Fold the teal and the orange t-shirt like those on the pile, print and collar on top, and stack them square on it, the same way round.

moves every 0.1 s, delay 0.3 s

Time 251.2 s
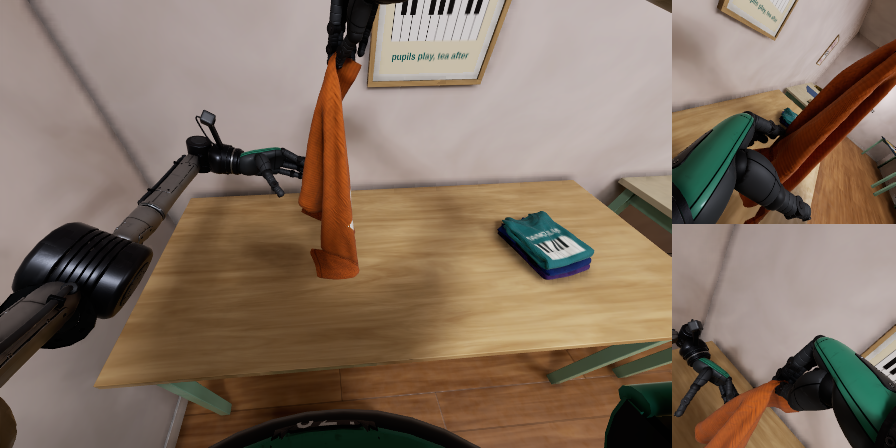C545 R499524364470593522453466581000t514545623i523551626m505553626r488547622l472549609e595514293 L476583366576531443440500420096t515510623i521401626m504396626r488396622l472398604e426564291

L496499499
L497499500
hold
hold
hold
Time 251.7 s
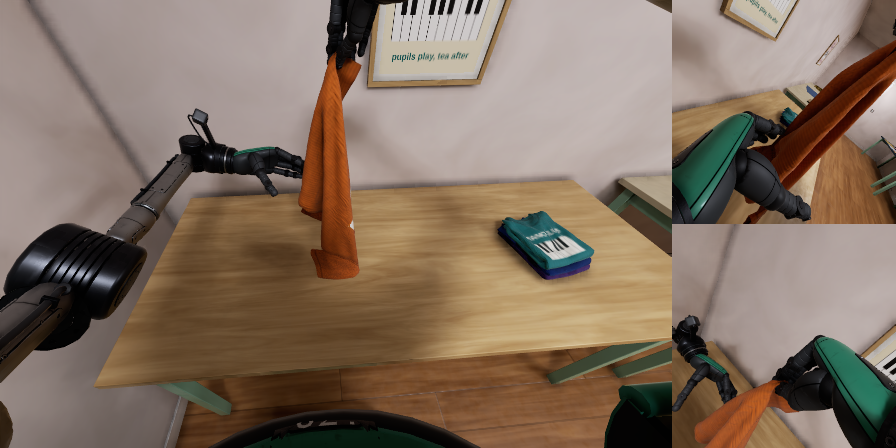C545 R499524364470593522453466581000t514545623i523551626m505553626r488547622l472549609e595514293 L474582365576531443440500420096t515510623i521399626m504396626r488396622l472398604e424564291

L500499499
Re500498499 Le497503499
R500498499e499501499 L500499500e497506500
Re497506500 Le496511500
Re496509501 Le495514499
Re496510501 L500498500e494516499
Re495511501 Le494517500
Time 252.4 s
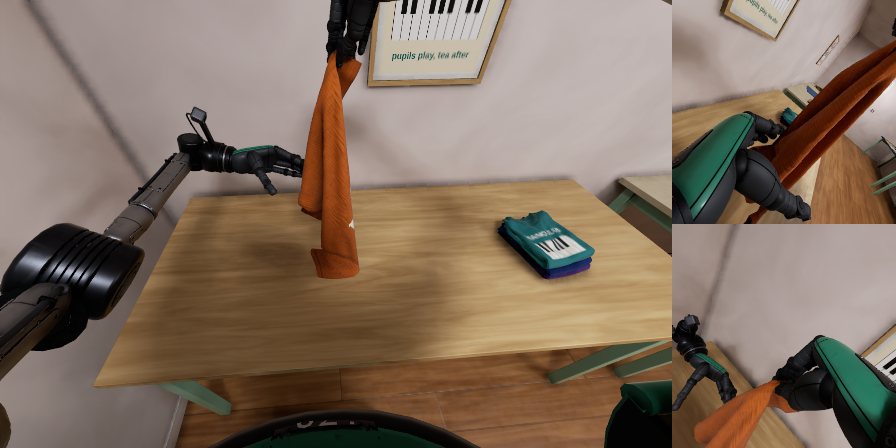C545 R499522364470593522453466581000t514545623i523551626m505553626r488547622l472549609e595513293 L473581365576531443440500420096t515510623i521399626m504396626r488396622l472398604e423563291

R500498500e495512502 Le493519500
Re494513502 L500498499e494519501
Re494512502 Le494518501
Re494512502 Le495517502
Re494512502 Le495517502
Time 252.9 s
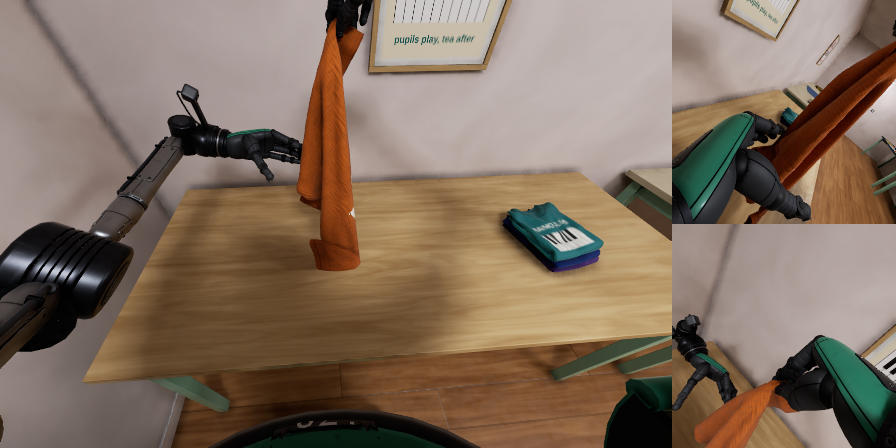C546 R499513363470593521453466581000t514545623i523551626m505553626r488547622l472549609e593509292 L474571365576531443440500420096t515510623i521398626m504396626r488396622l472398604e420563290

R500499500e495511502 L500499500e496515503
Re495510502 Le497513502
Re496507501 Le497510502
R500500500 L500500499
Re499503501 Le499504501
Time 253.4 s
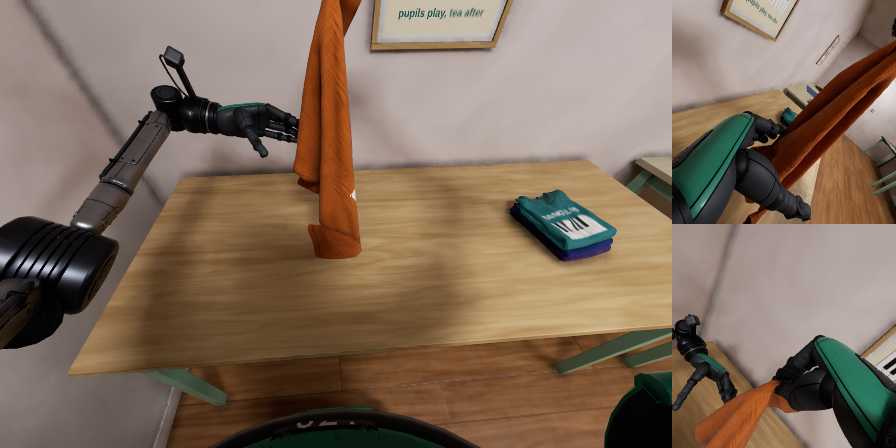C547 R499502362470593522453466581000t514545623i523551626m505553626r488547622l472549609e590504292 L474560363576531443440500420096t515510623i521398626m504396626r488396622l472398604e418561289

hold
hold
hold
hold
hold
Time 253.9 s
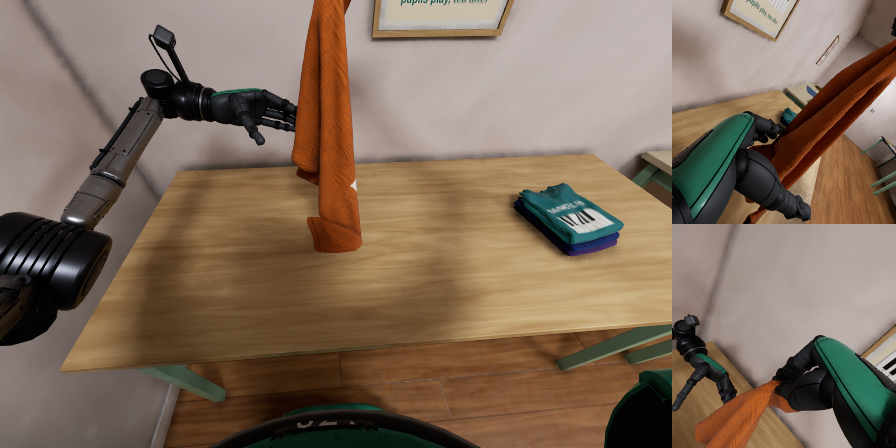C547 R499497361471593522453466581000t514545623i523551626m505553626r488547622l472549609e589503291 L474555362576531443440500420096t515510623i521398626m504396626r488396622l472398604e417560288

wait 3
L503501501
L505502502
L507502503
L508502503
L509503503
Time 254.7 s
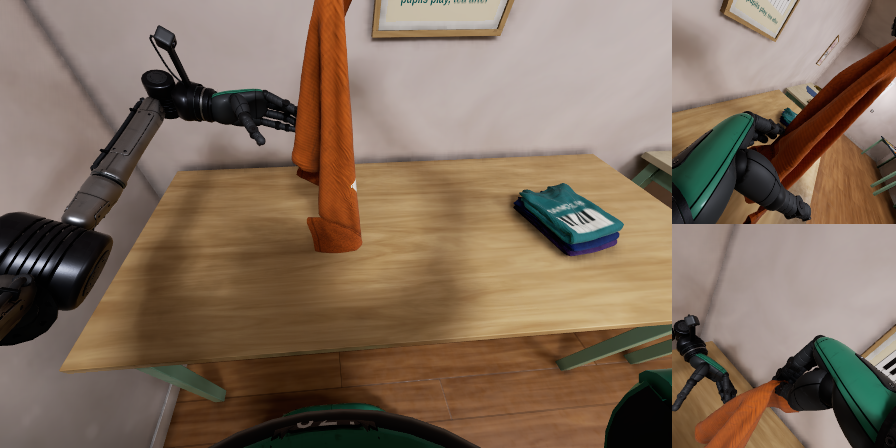C547 R499497361470593522453466581000t514545623i523551626m505553626r488547622l472549609e589503291 L474556362576531443440500420096t515510623i521398626m504396626r488396622l472398604e417560289

L509503502
L508502502
L507502501
L507502500
L506502499
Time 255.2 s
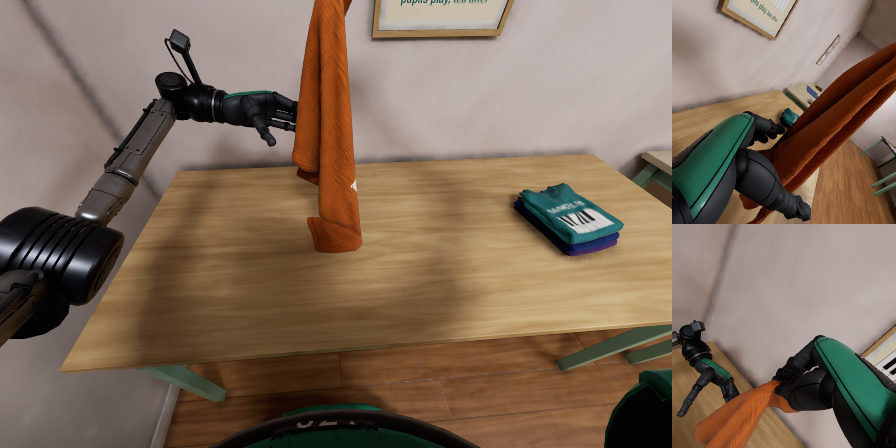C547 R499497361470593522453466581000t514545623i523551626m505553626r488547622l472549609e589503291 L479557364576531443440500420096t515510623i521398625m504396626r488396622l472398604e420559290

L505501497
L504501495
L502501494
L502500494
L501500496
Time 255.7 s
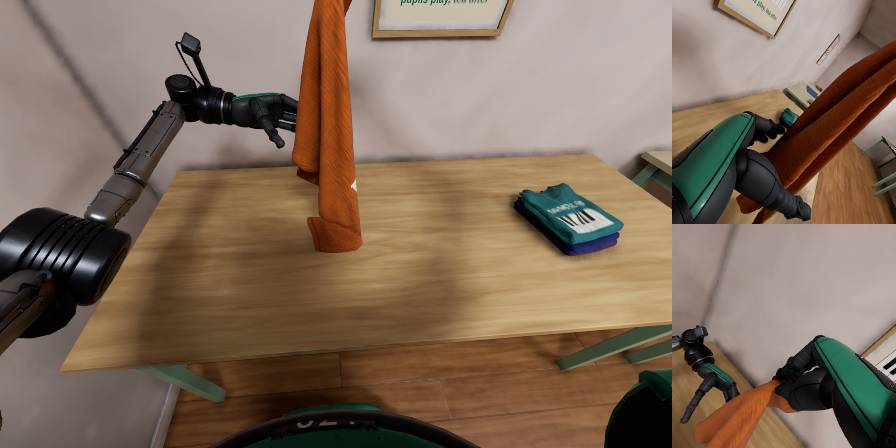C547 R499497361470593522453466581000t514545623i523551626m505553626r488547622l472549609e589503291 L482558363576531443440500420096t515510623i521398625m504396626r488396622l472398604e422560290

hold
hold
hold
hold
hold
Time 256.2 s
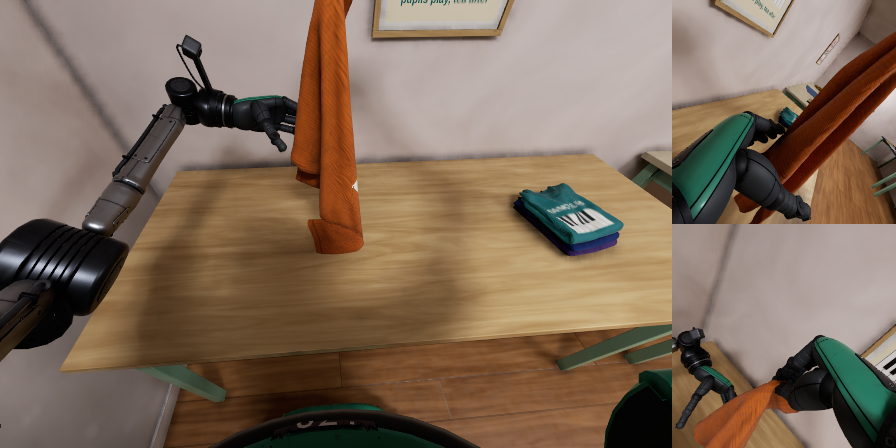C547 R499497361470593522453466581000t514545623i523551626m505553626r488547622l472549609e589503291 L483558361576531443440500420096t515510623i521398625m504396626r488396622l472398604e420563288

hold
hold
hold
hold
hold
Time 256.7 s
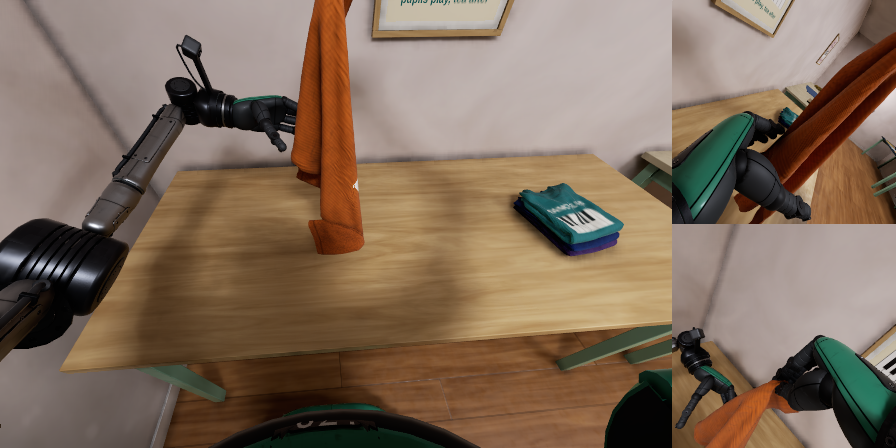C547 R499497361470593522453466581000t514545623i523551626m505553626r488547622l472549609e589503291 L483558361576531443440500420096t515510623i521398625m504396626r488396622l472398604e420563288

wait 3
L500500498
L500500496
L500501495
L501501494
L501501493
L501500493
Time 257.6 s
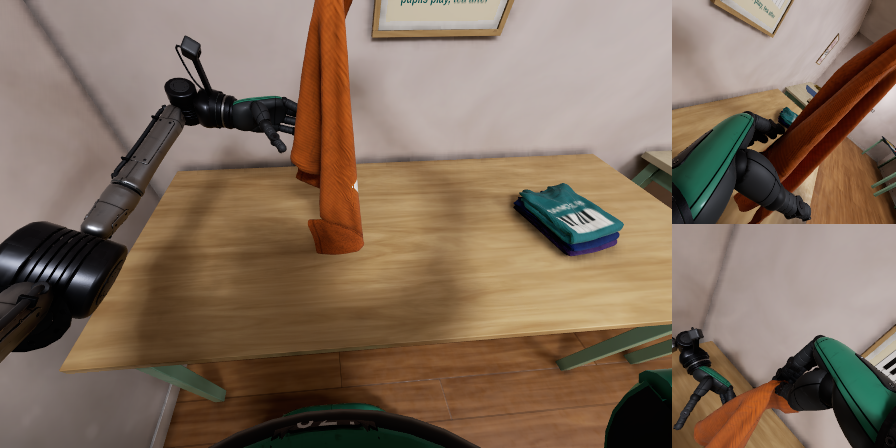C547 R499497361470593522453466581000t514545623i523551626m505553626r488547622l472549609e589503291 L483558360576531443440500420096t515510623i521398625m504396626r488396622l472398604e420563288

L500500493
L500500494
L500500495
L500500496
L500500497
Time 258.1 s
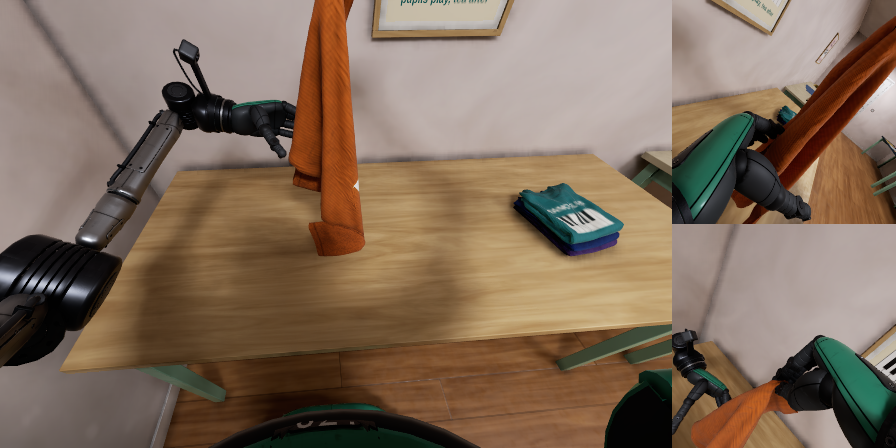C547 R499497361470593522453466581000t514545623i523551626m505553626r488547622l472549609e589503291 L483559357576531443440500420096t515510623i521398625m504396626r488396622l472398604e417566285

hold
hold
hold
hold
hold
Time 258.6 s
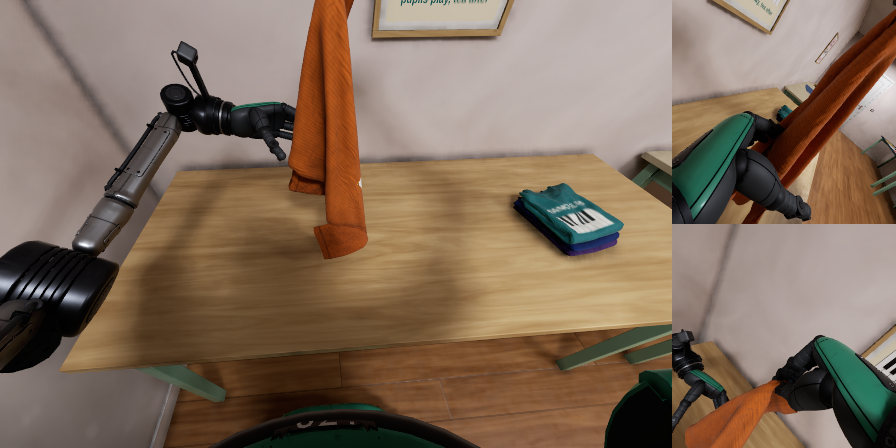C547 R499497361470593522453466581000t514545623i523551626m505553626r488547622l472549609e589503291 L483559356576531443440500420096t515510623i521398625m504396626r488396622l472398604e416568284

hold
hold
hold
hold
hold
hold
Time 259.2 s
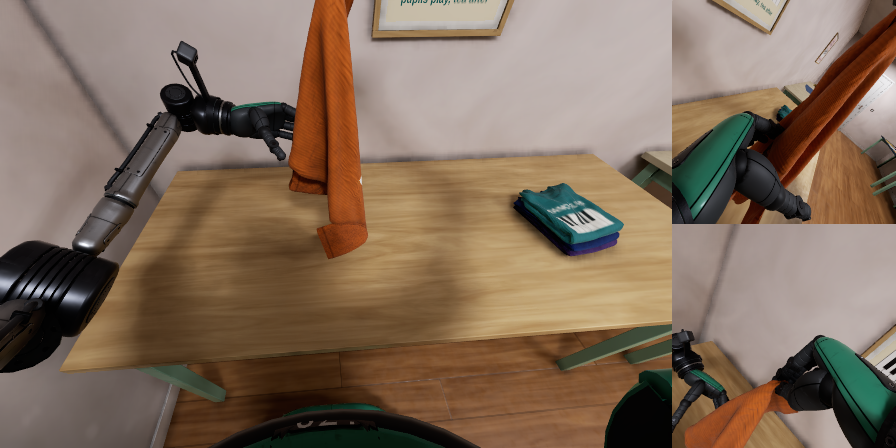C547 R499497361470593522453466581000t514545623i523551626m505553626r488547622l472549609e589503291 L483559356576531443440500420096t515510623i521398625m504396626r488396622l472398604e416568284

hold
hold
hold
hold
hold
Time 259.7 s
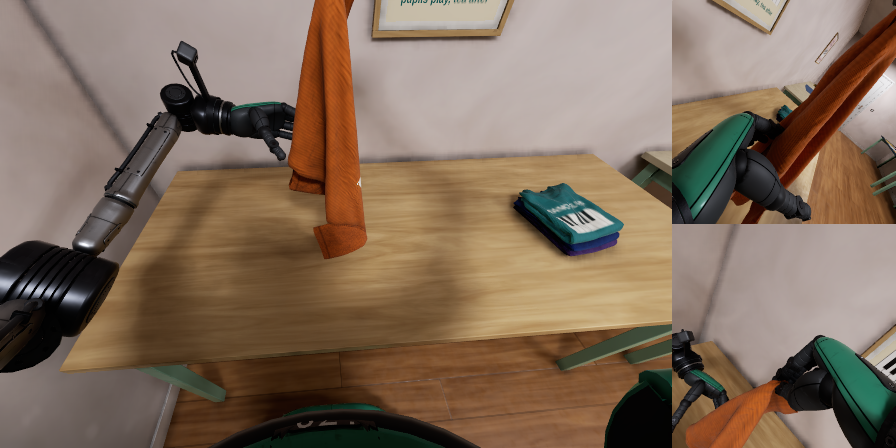C547 R499497361470593522453466581000t514545623i523551626m505553626r488547622l472549609e589503291 L483559356576531443440500420096t515510623i521398625m504396626r488396622l472398604e416568284

L501501502t500493501i500501500m500503500r500503500l500503502
L501503503t500492501i500503500m500504500r500504500l500504502
L501503503t500493501i500502500m500504500r500504500
L501503503t500495500i500499499m500504500r500504500l500502501
L500503503t500496500i500496498m500504500r500504500
L500503502t500496500i500496498m500504500r500504500l500502501
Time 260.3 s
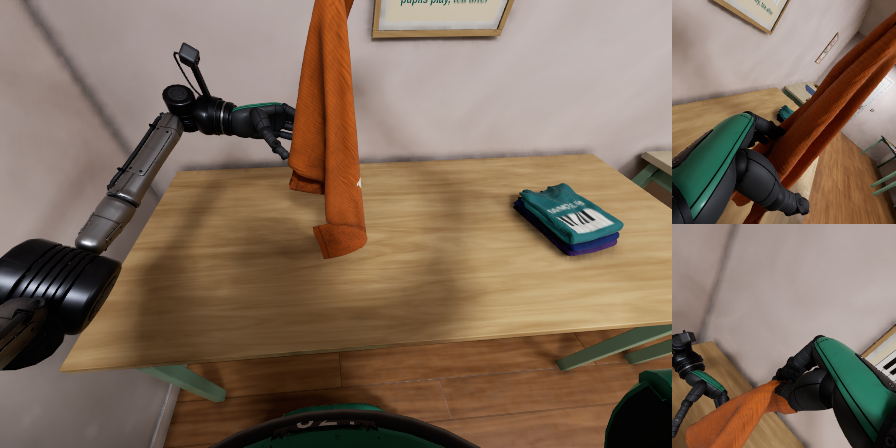C547 R499497361470593522453466581000t514545623i523551626m505553626r488547622l472549609e589503291 L484560357576531443440500420087t515503624i521403627m504399626r488399622l473401605e417567285

L500503502t500495500i500491498m500505500r500504500l500503501
L500503502m500505500r500504500l500503501
L500502502t500496500m500505500r500504500l500502501
L501500502t500496500m500505500r500505500l500504502
L502499501t500496500m500505500r500505500l500509502
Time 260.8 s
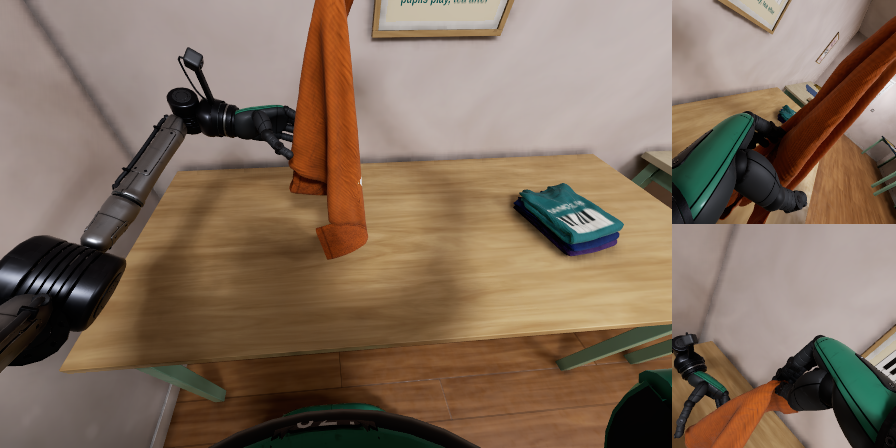C547 R499497361470593522453466581000t514545623i523551626m505553626r488547622l472549609e589503291 L484562358576531443440500420078t515497625i521402627m504406625r488405622l473405607e418567286

L502499501t500496500m500505500r500505500l500504501
Lt500496500m500505500r500505500l500504500
L501500501m500505500r500505500l500505500
L501500502t500497500m500505500r500505500
Lt500497500m500505500r500505500l500506500
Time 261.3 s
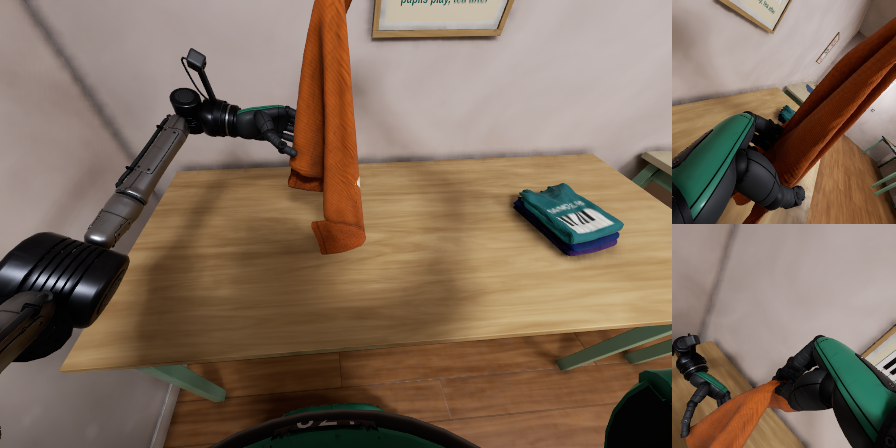C547 R499497361470593522453466581000t514545623i523551626m505553626r488547622l472549609e589503291 L484562359576531443440500420070t515491624i521398626m504413626r488412622l473412609e419566286

L501499501t500497500m500505500r500505500l500505500
L502500501t500497500m500505500r500505500l500505500
L502500501t500497500m500505500r500505500l500506500
L501500501t500497500m500505500r500505500l500505500
L501499502t500497500m500506500r500505500l499505500
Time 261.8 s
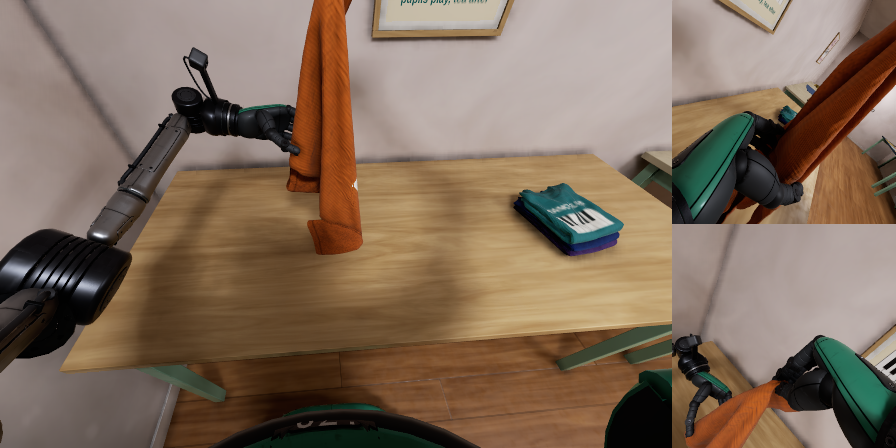C547 R499497361470593522453466581000t514545623i523551626m505553626r488547622l472549609e589503291 L485562360576531443440500420062t515487624i521398625m504421626r488420622l473421609e420566287

Lt500497500m500506500r500505500l499505500
L501499501t500497500m500506500r500505500l500505500
L502500501t500496500m500506500r500505500l500505500
L502500501m500506500r500505500l500505500
L501499501t500496500m500506500r500505500l500505500
